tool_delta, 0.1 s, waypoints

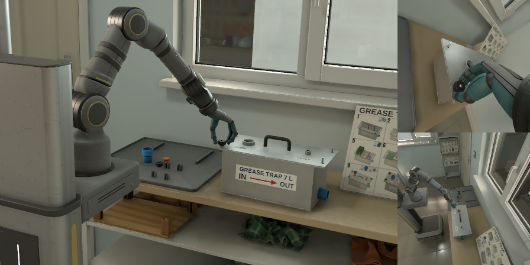R 91 522 1715, 0 100 -1, 97 0 25, 29, tips 12 18 104, 18 59 105, 3 58 105. Base. Camera 692, 1 28 96, 100 -3 0

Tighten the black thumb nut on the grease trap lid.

R500501499500500454500t500501500m500502500 B499501500
